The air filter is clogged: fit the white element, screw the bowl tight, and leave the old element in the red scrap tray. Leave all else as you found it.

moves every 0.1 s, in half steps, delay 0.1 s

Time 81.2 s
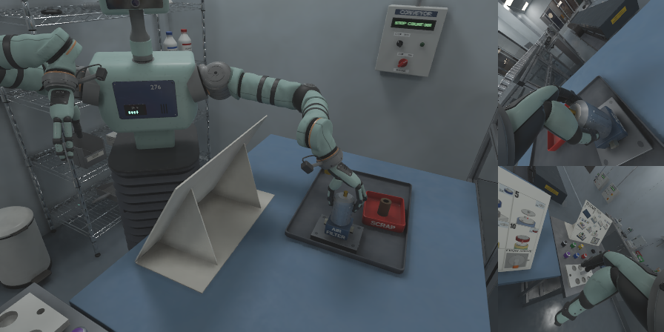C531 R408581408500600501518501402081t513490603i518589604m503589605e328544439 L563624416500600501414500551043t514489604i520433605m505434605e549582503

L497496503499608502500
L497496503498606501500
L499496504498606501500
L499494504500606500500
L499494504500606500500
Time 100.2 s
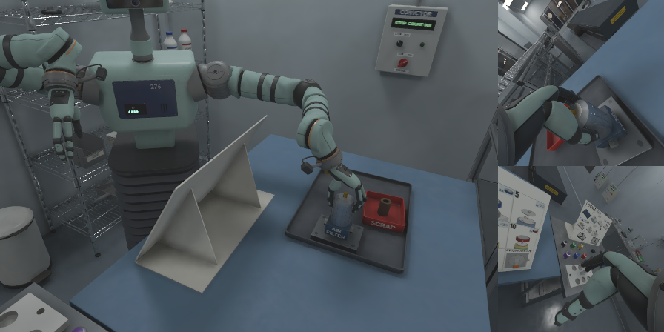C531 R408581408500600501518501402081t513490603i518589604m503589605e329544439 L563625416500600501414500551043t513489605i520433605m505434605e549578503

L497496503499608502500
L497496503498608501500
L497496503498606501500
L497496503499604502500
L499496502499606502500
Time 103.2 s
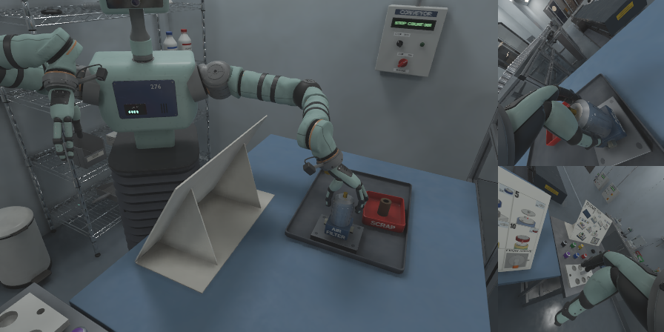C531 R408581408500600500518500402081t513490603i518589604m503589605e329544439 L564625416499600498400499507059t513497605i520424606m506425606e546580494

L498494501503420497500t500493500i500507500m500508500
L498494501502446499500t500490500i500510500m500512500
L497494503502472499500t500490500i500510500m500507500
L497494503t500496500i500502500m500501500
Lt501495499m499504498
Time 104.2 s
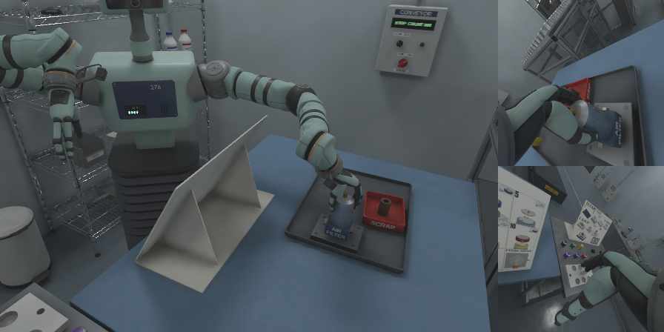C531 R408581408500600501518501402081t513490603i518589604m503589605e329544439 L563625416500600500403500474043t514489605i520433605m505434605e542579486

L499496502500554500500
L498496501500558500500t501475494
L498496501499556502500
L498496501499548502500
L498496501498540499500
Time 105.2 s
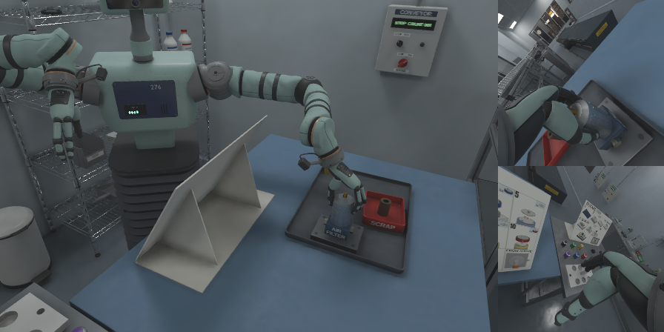C531 R408581408500600501518501402081t513490603i518589604m503589605e329544439 L564625416501600500416500555042t515489604i520434605m505435605e550578505

L496496501500534500500
L495496503500534500500
L497496503499534502500
L498496501499534502500t496475495
L495496503500534500500
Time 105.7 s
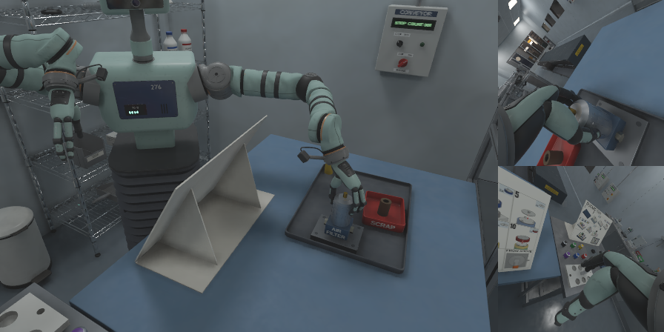C531 R408581408500600501518501402081t513490603i518589604m503589605e328544439 L564625416500600500438500578042t517489605i520433605m504435605e551576510

L495496503500536500500
L496496501500534500500t493476494m502514496
L497496503500524500500
L495496503500516500500
Lt492476494
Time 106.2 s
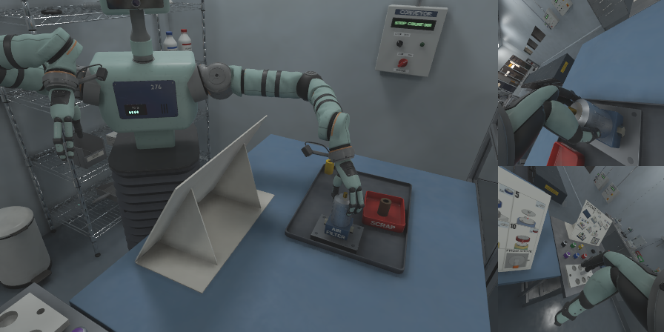C531 R408581408500600500518500402081t513490603i518589604m503589605e328544439 L564625416500600500458500591042t517488605i520433605m504435605e551576512

hold
Lt490476494
hold
L498496501500500500500
hold
Lt489475494m502513497
hold
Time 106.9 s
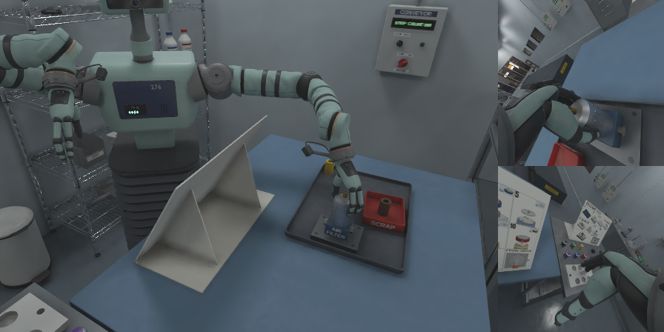C531 R408581408500600500518500402081t513490603i518589604m503589605e328544439 L564625416500600500457500590042t516489605i520433605m504435605e551576512

L498496501500500500500
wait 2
Lt490475494
Lt492476494i499512498
Lt495488498i500506499m501506498
L494496500t501500500i500499500m500500501
L493496502500500500500t500501500m500499500
L493494502500496500500t500501500i500498500m500498500
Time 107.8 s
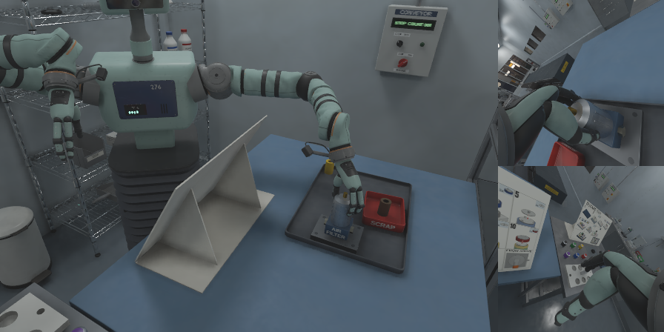C531 R408581408500600500518501402081t513490603i518589604m503589605e329544439 L564625416500600500456500590045t515491605i520432605m504434606e551576512

L495494503500494500500t499502500i500498500m500498499
Lt500503500i500497500m500498500
L498494501500496500500t499507500i500492500m501491500
L498492501500494500500t499508500i500491500m501487499
L498480501500492500500m501491499
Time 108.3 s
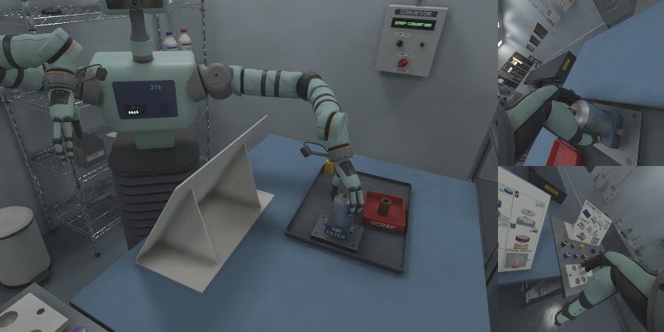C531 R408581408500600500518500402081t513490603i518589604m503589605e329544439 L563625416500600500452500587057t514496605i520426605m504427606e551576511

L498460501498488499500t499503500
L497444503500484500500m500501500
L497430503500482500500m500501500
L491420510500482500500
L482412520500482500500
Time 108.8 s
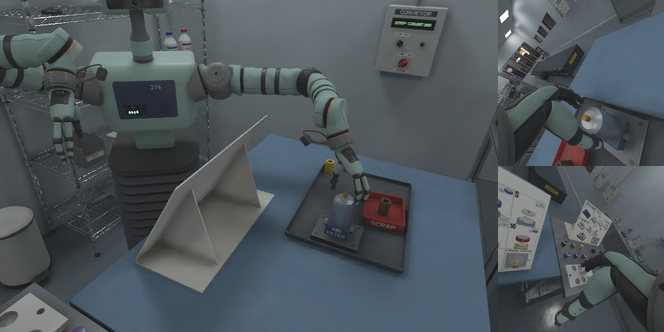C531 R408581408500600500518501402081t513490603i518589604m503589605e329544439 L563611417500600500440500580066t513500605i520421605m505421605e551570511

L468416536500482500500
L454426555500482500500
L446440567500482500500
L441456572502482501500
L448478562502482501500
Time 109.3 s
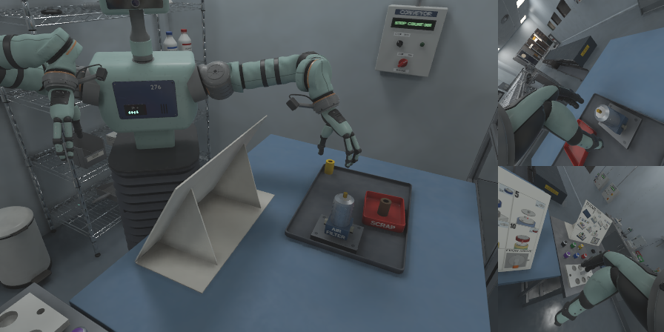C531 R408581408500600501518501402081t513490603i518589604m503589605e329544439 L552593430500600499427501568066t513500605i520421605m505421605e550557521

L464500544502482501500
L480508525501486502500
hold
L497500503502500501500
hold
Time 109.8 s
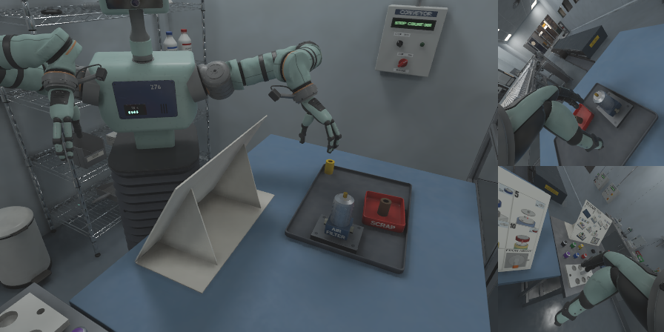C531 R408581408500600501518501402081t513490603i518589604m503589605e329544439 L546592438500600499420501559066t513500605i520421605m505421605e549555524

hold
hold
hold
hold
hold
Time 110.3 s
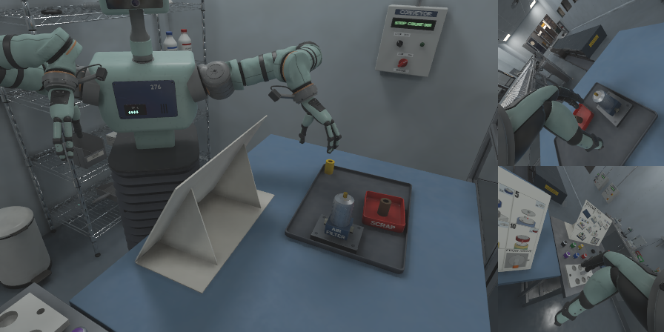C531 R408581408500600500518500402081t513490603i518589604m503589605e329544439 L546592438500600500420500560066t513500605i520421605m505421605e549555524

hold
hold
hold
hold
hold
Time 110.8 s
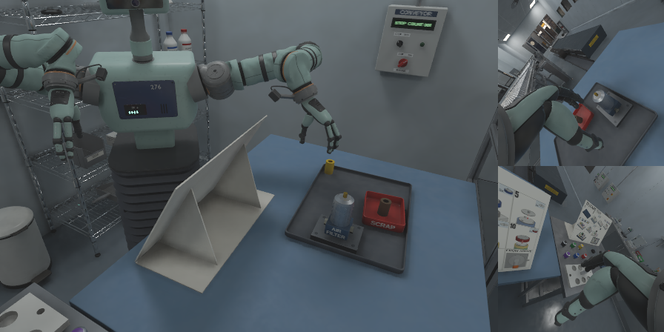C531 R408581408500600501518501402081t513490603i518589604m503589605e329544439 L546593438500600500420500560066t513500605i520421605m505421605e549555524

done
